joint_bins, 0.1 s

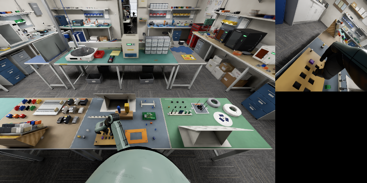R joints -26 5 98 36 -86 -66, 433 312 82, 3 5 -100, -7 100 5, 20, tips 20 29 149, 20 84 150, 8 52 86, -13 48 79. Torso joints 750. Base. Head 0 45. Camera 110 0 933, 71 0 -71, 0 -100 0

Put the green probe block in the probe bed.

133 138 115 130 124 108 44 128 128 128 128 128 128 128 128 128 128 128 128 128 128 128 128 128 128
